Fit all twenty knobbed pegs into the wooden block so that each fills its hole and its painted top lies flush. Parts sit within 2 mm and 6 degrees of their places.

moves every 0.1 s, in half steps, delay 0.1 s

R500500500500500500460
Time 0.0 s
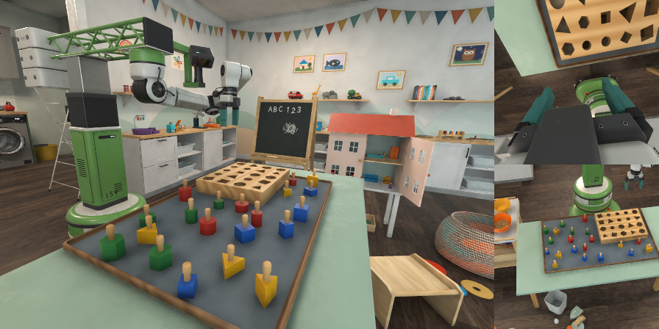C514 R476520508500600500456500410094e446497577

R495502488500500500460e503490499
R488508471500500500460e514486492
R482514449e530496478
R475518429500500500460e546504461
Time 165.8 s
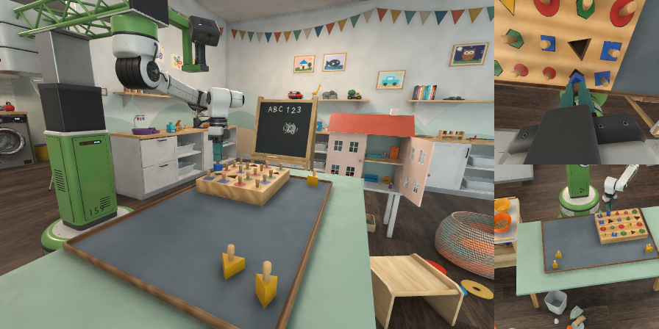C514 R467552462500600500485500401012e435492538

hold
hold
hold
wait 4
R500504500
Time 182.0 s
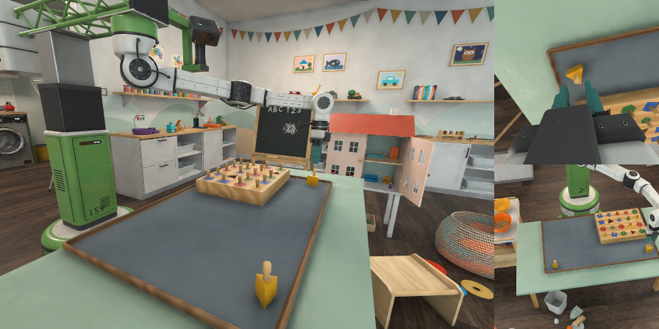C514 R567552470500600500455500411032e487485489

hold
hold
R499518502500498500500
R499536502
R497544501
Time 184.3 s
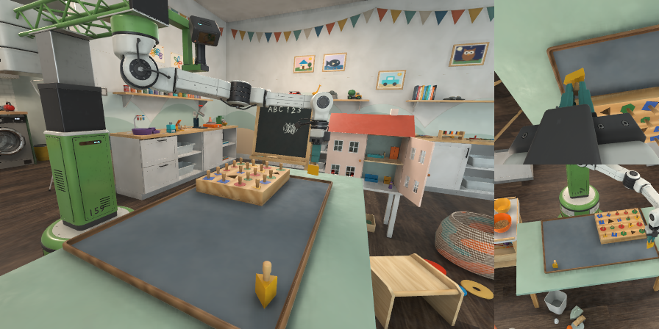C514 R566549470500600500456500410012e486486490

R418446487
R399474481
R391492479
R389498478e446506566
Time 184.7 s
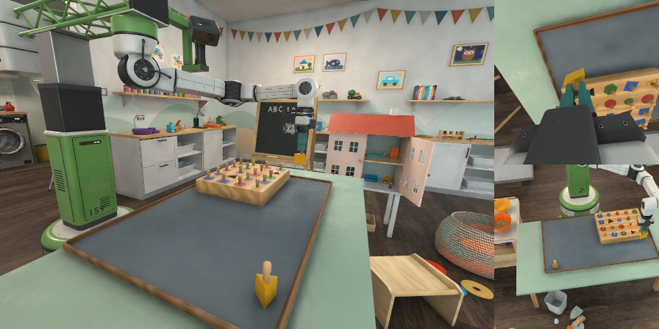C514 R548539467501600501456501410012e477484507

R389500478e451498557
R389500478
R389502478
R389502478
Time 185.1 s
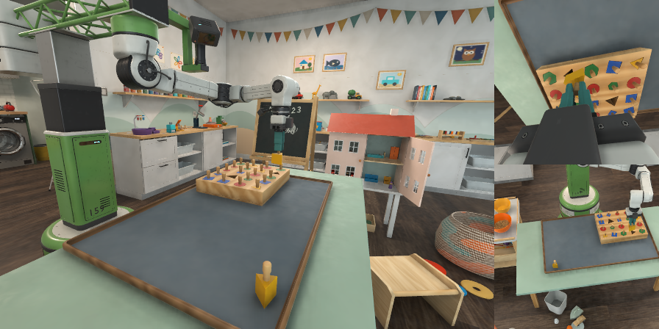C514 R524539463501600501456501410012e466485519

R389500478e456512535
R389500478e458510532
R389504478e463510526
R393512478
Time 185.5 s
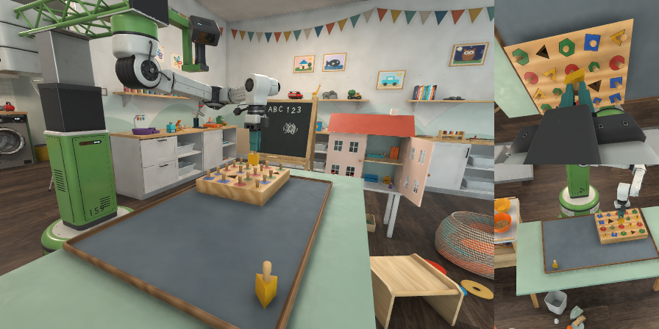C514 R500539459501600500456501410012e457488527

R410522481
R433532484
R462538491
R484532496
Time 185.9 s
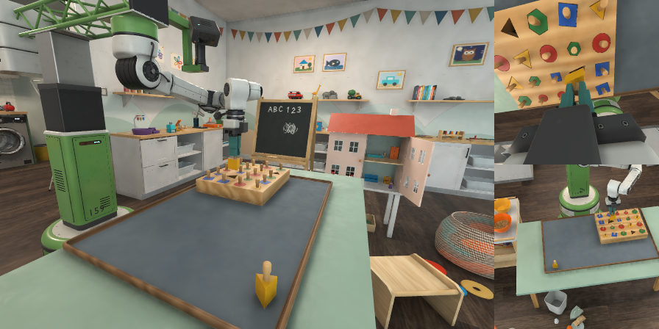C514 R483545455500600500456500410012e451492530

R496522500
R500512500
hold
R500502500
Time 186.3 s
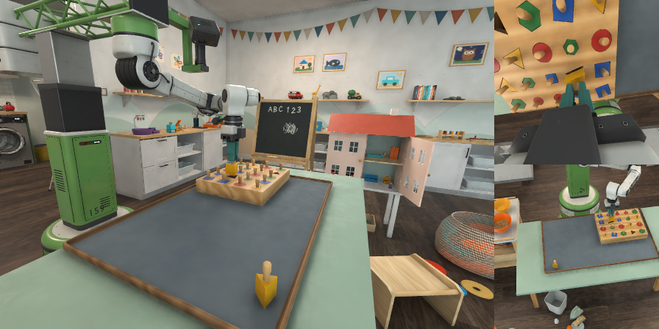C514 R482549455500600500456500410012e449496530

R500500500
hold
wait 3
R500502500500502500500
R500506500
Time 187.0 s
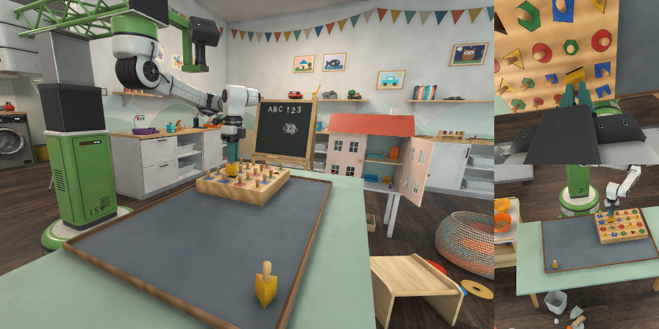C514 R482549455500600500456500410012e449496530

R498514499
R497520501
R499526502
R500532500
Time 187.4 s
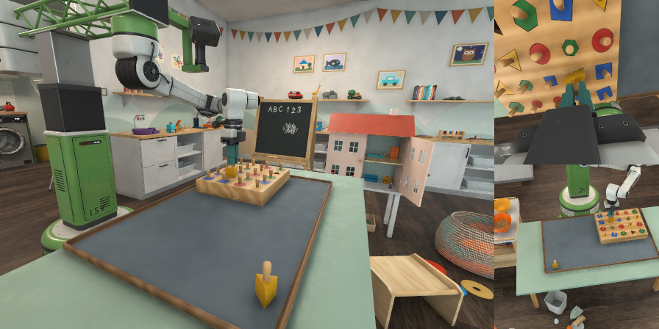C514 R482553455500600500455500411012e449497530

R500536500
R500534500
R500526500e496506500
R500516500
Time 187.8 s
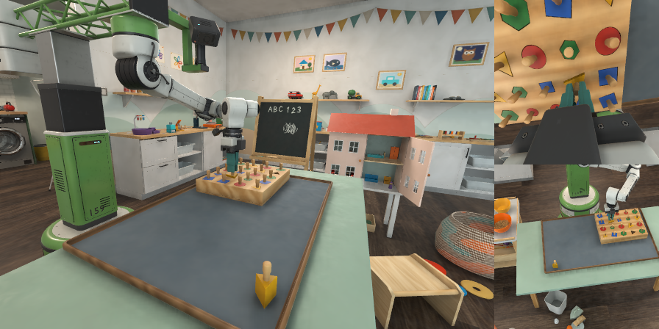C514 R482560455500600500455500411012e447502530

R500508500
hold
hold
R500502500500500500510
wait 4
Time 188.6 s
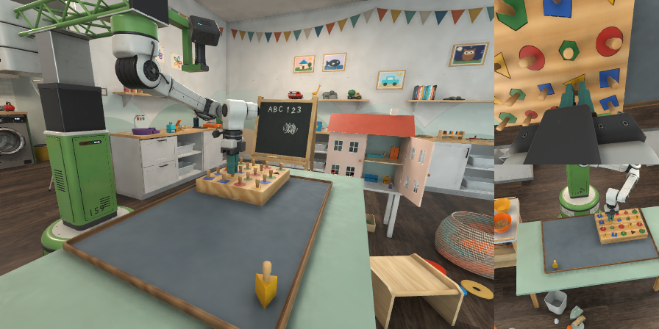C514 R482561455500600500455500411012e447502530

hold
hold
hold
R498482499500500500510
R498462499
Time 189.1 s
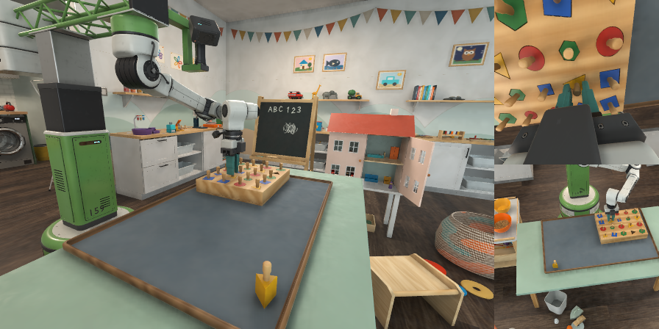C514 R482561455500600500455500411022e447502530

R500444491500502500500
R504436477500504500500
R510448444500506500500
R515464415500506500500
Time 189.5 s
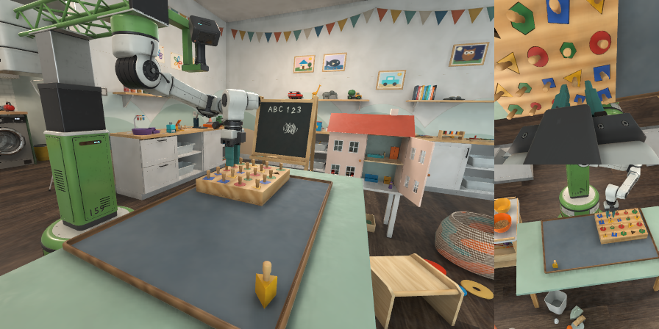C514 R483551453500600500454500411032e451497529

R517482398500506500500e594492424
R516494395500508500500
R517500393500508500500
R517500393498508499500
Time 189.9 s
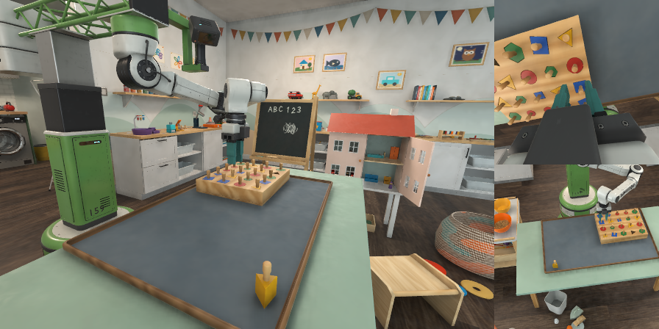C514 R486546433500600501449500414032e470495513

R519500394498506499500
R519500394498506499500e555492403
R517500393500508500500e549490402
R516498395500508500500
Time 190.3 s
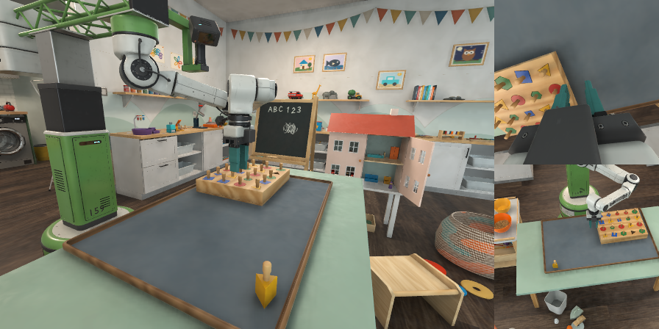C514 R490546410500600500445500416032e484495491

R519500394498508499500
R519500394498508499500
R516500395498508499500
R516498395499506497500e514486396
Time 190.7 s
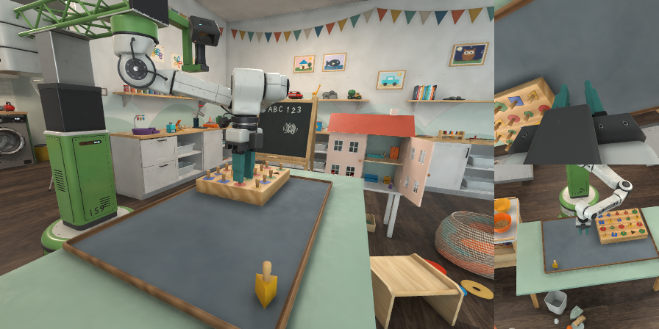C514 R493546387499600500440500420032e491495469

R519500394501506498500e507484395
R519498394500508500500e500486395
R519498394498508499500e494484399
R519498394498508499500e488480398
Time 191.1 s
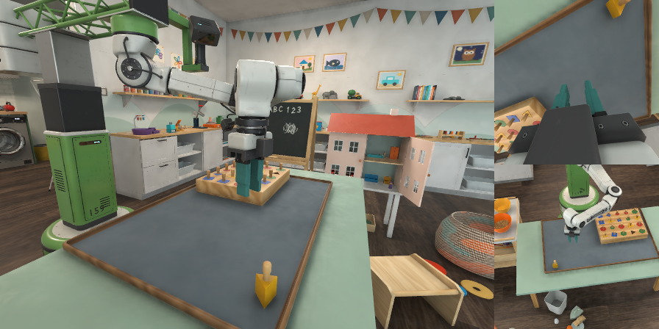C514 R497546363499600501436500423032e492492445

R519500394498508499500
R520502397498506499500
R518506405499506497500
R516512416499508497500
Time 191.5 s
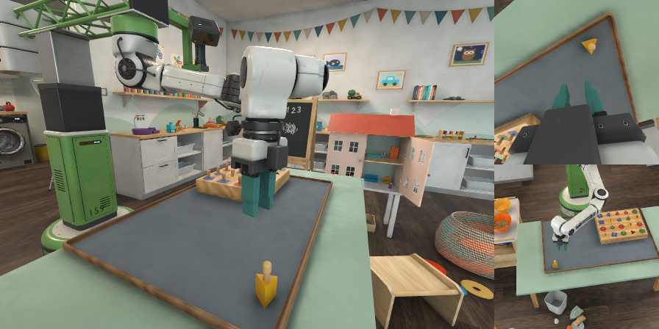C514 R500546341499600501432500427032e488488422

R515518435498508499500
R511522458498506499500
R507520479498506499500
R502514492
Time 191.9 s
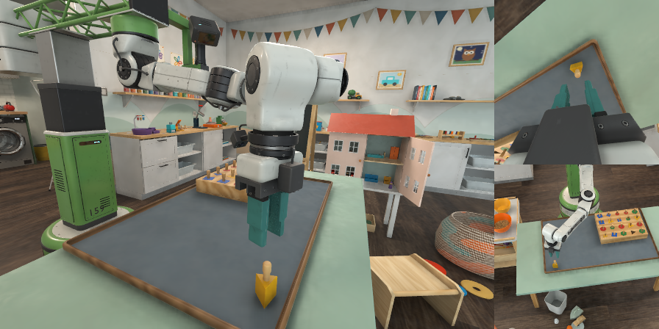C514 R503550326499600500428500430032e479488405

R503506499
hold
hold
R500500500
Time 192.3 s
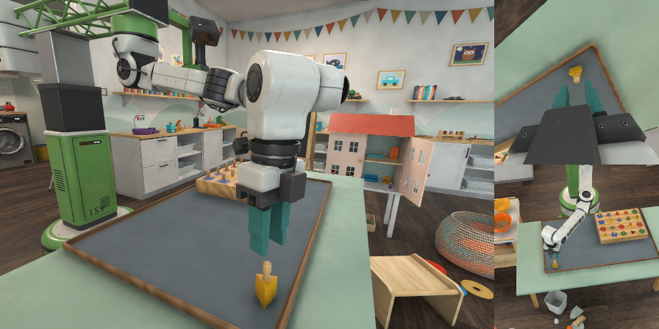C514 R503552325500600500427500432032e478488404

hold
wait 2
R498518499500502500500
R498536499
R497546501
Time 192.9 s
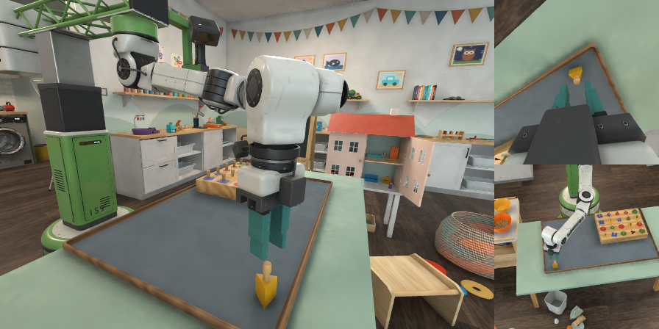C514 R503555325500600500426500432032e478489403

R499540502501500498484
R500532500
R500520500
hold
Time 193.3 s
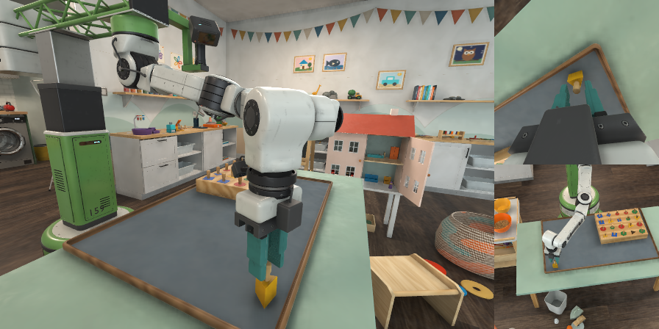C514 R503563325500600501426501432032e476493402

hold
hold
R500500500500500500483
hold
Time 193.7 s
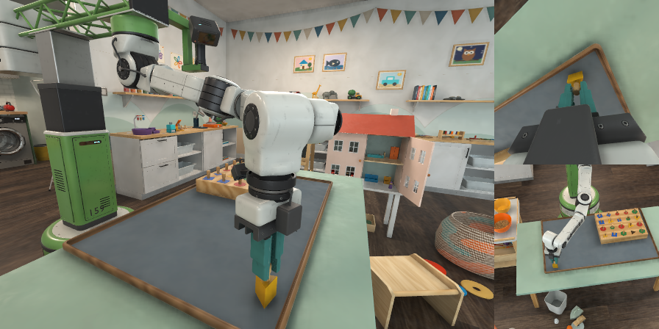C514 R503563325500600500426501432013e476494402

hold
hold
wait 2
R500482500
R500462500e510474508
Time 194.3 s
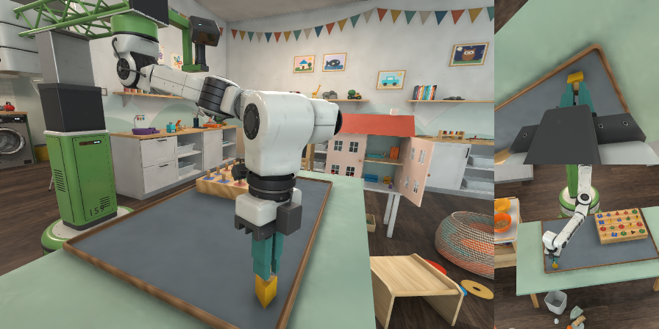C514 R503563325500600501426501432012e476494402

R500438500
R500424504
R503416529499496502500
R508420557499492502500
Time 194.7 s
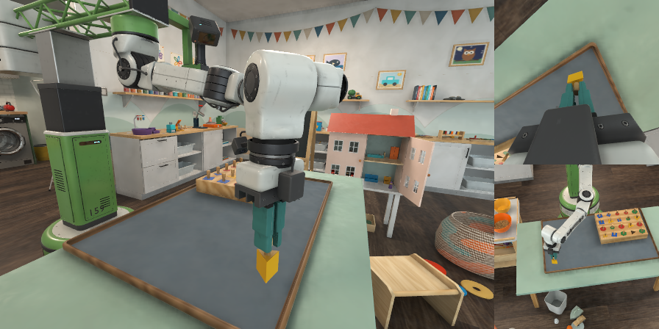C514 R503550326501600500427501432012e479488404

R515444586500488500500
R515474602502486501500e544498604
R517492612502484501500e537506611
R517498612502484501500e527512613
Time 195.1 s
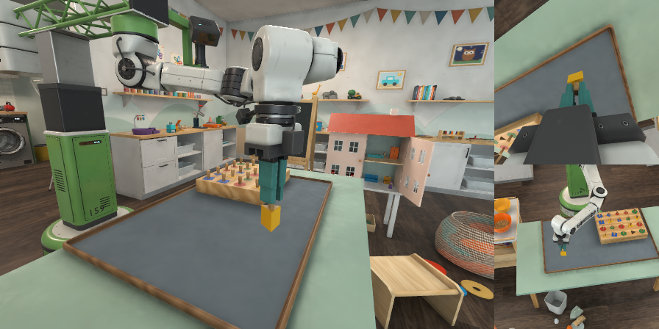C514 R506540344501600500433500426012e488485422

R516500613501484503500e519514611
R516502613501484503500e512512607
R517502614500482500500e505514608
R517500612500482500500e499510606
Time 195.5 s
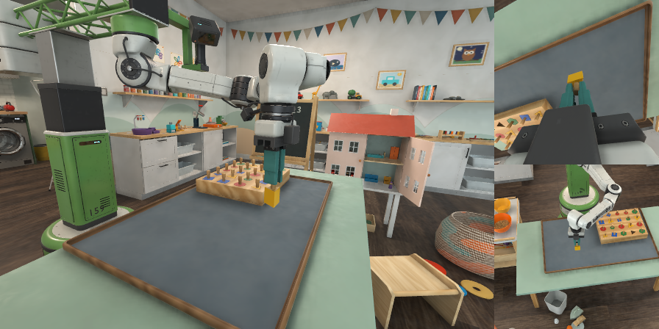C514 R510540368500600500443500418012e493487446

R517500612500484500500e493508601
R517500612502484501500e487506600
R517500612502484501500e481504597
R517498612502484501500
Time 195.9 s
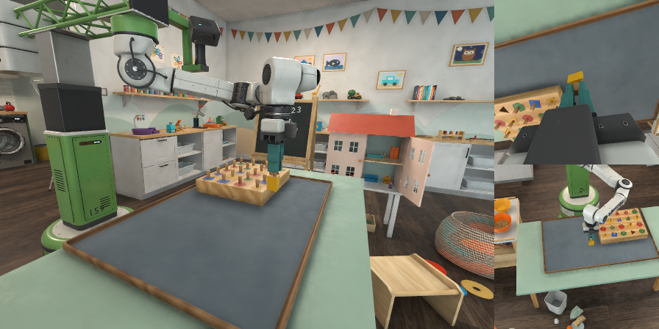C514 R514540393501600500453500412012e492489469

R518498610500484500500
R518500610500484500500
R517500612500484500500e463500585
R515498611502484501500e460494581
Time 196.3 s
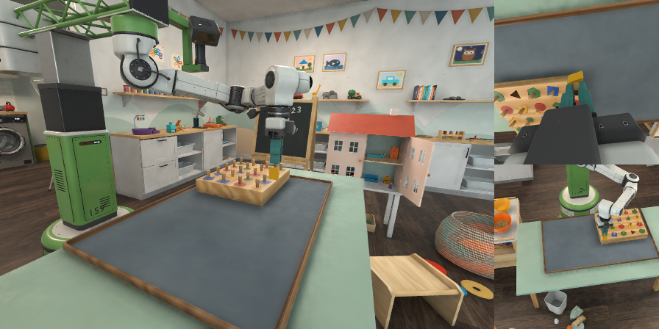C514 R518540417500600500464500407012e486491489

R515498611502484501500e457498575
R518500610500484500500e455498569
R518500610500484500500
R517500612500484500500
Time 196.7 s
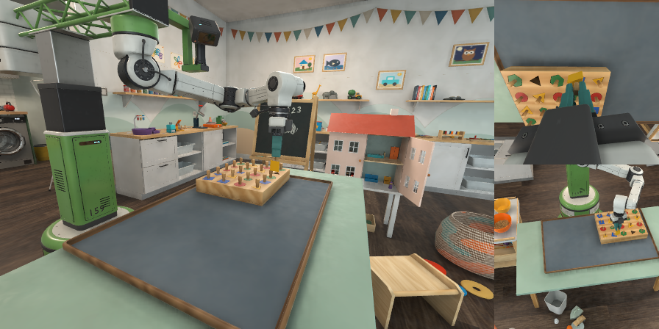C514 R522540441500600500476500403012e476490506

R517502612500484500500
R517508607500484500500e456498547
R514522587502486501500
R508532564500490500500
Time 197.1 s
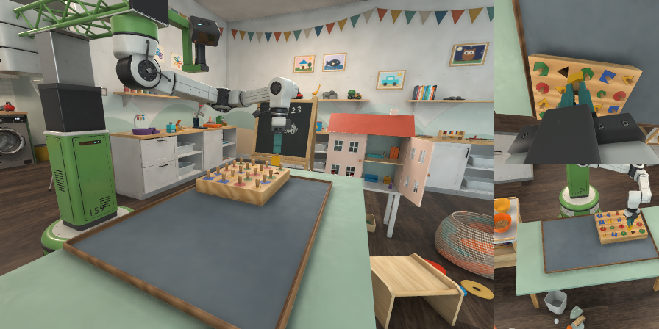C514 R525541464500600500488500401012e466491519

R506536535
R503532515
R501522503
R500512500
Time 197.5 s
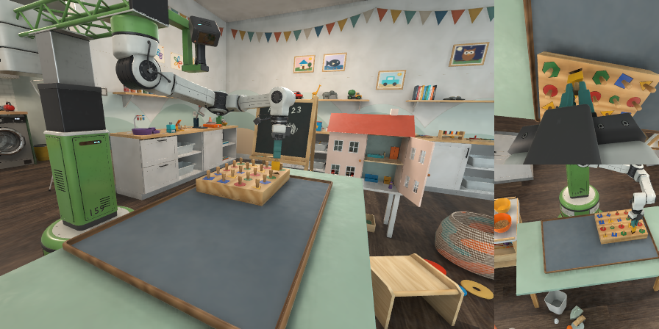C514 R526548470500600500491500400012e462494521

R498504499
hold
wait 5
R501502498
R503506499
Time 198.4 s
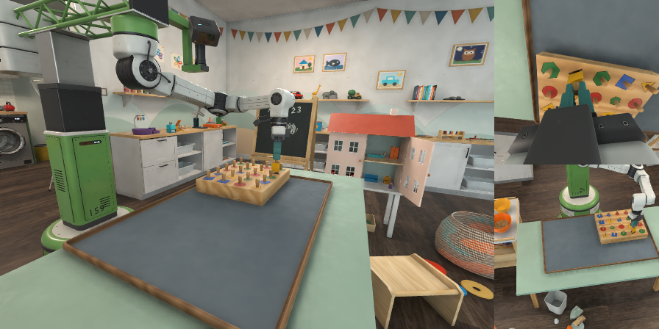C514 R526549470500600500491500400012e461495521

R501514498
R500518500
R500524500
R500530500
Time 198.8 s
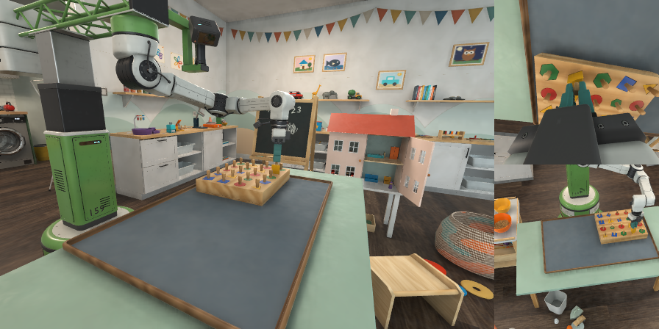C514 R527552470500600500491500400012e461497521

R500534500e499508497
R500532500e499508497
R500524500
R498518499
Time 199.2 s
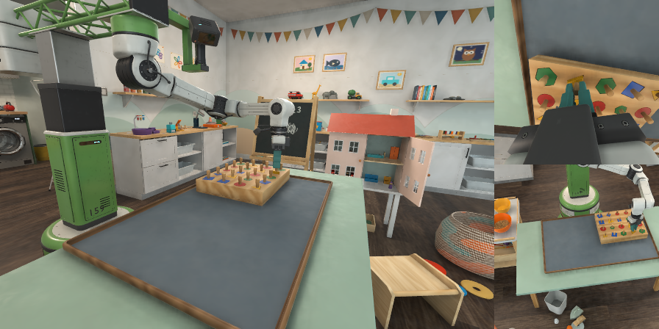C514 R527559470500600500491500400012e461499520

hold
hold
R499504502500498500510
hold
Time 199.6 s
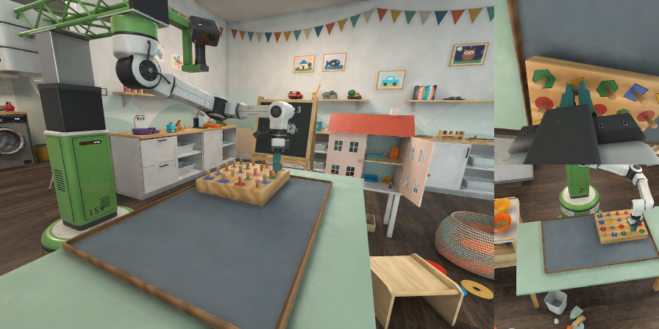C514 R527561470500600500491500400012e461500520

R499504502502500501500
hold
R500502500
hold
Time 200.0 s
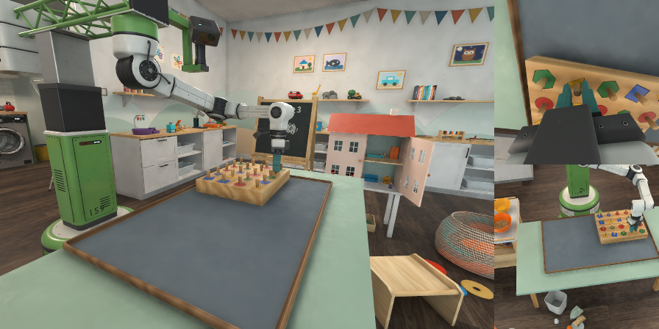C514 R527562470500600500491500400022e461501520

hold
hold
R500480500500500500540
R498460499500500500540
R494442499500504500540
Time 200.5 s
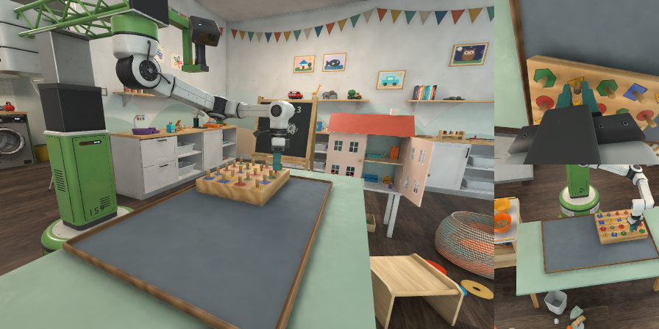C514 R527559470500600500491500400022e461500520

R488432500500508500540
R474426502500512500540
R460430503500514500540e480462528
R447436501500514500540
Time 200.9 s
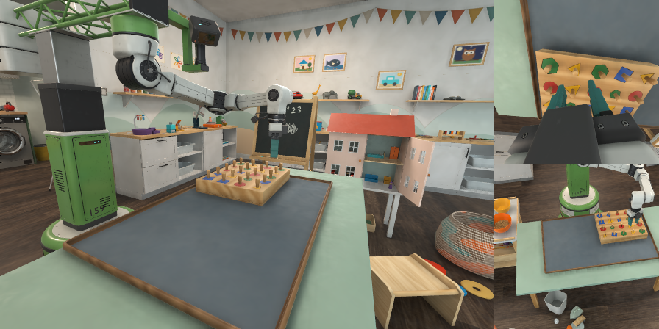C514 R523544470500600500484500401048e460494523

R441442500500516500540
R438444500500516500533e471466528
R437444502499516502500e472458526
R440446501499516502500e470464525
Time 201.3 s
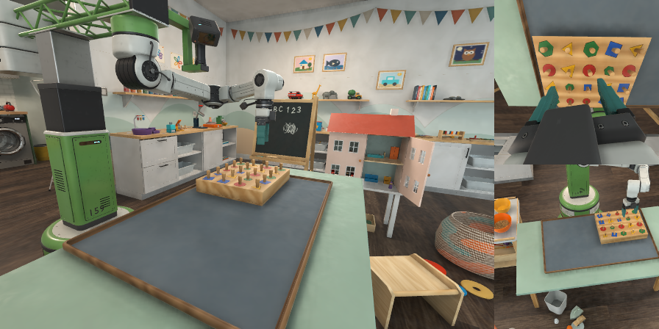C514 R510532471501600501473501404081e454487529

R443450501499516502500e473472520
R454460500500516500500
R468472501500516500500
R479484500501514503500
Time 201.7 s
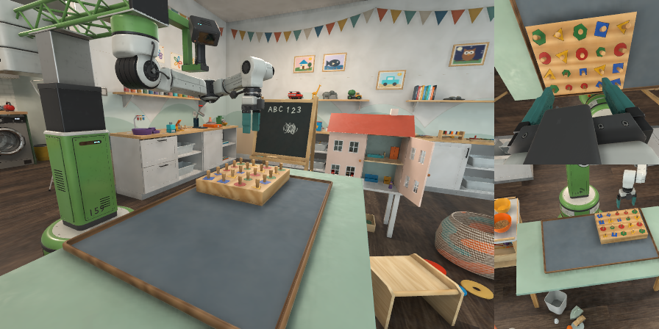C514 R499522471501600500461501408094e448480534

R488490500501510503500
R494494499
hold
hold
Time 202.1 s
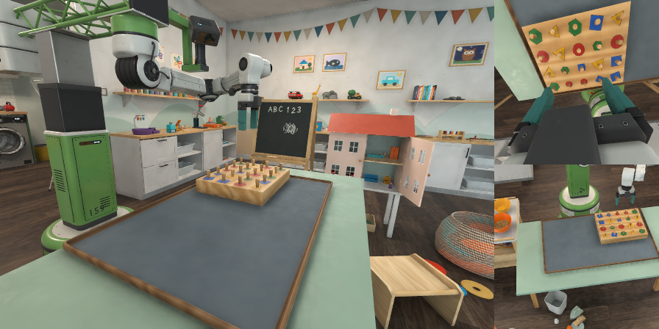C514 R497520471500600501456500410094e447479535

hold
hold
hold
hold
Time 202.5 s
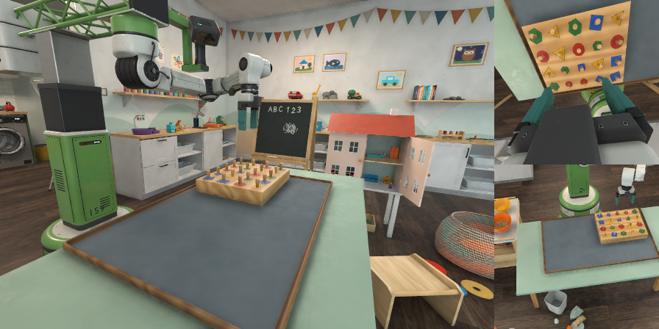C514 R497520471500600501456500410094e447479535

hold
hold
hold
hold
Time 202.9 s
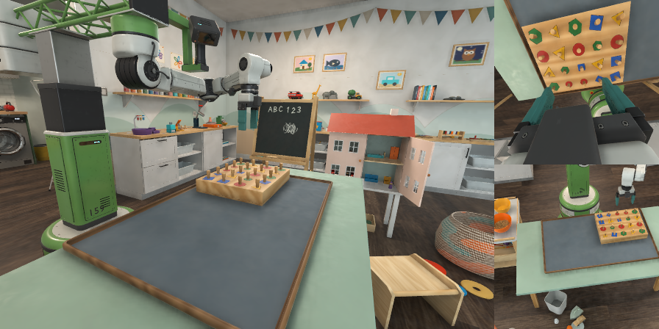C514 R497520471500600501456500410094e447479535

done
